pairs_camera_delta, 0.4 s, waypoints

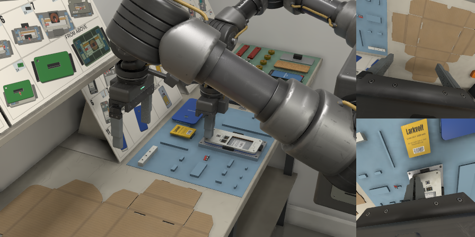R 85 40 1544, -4 87 48, 41 -43 81, 2. L -99 24 1201, -3 87 49, -43 43 -79, 110. Base. Camera 823, 4 -87 -49

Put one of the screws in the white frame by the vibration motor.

R: position x=+0 y=+5 z=+4 grip=-2 | L: position x=+0 y=+0 z=+0 | base forward=+0 left=+0 turn_left=+0.0
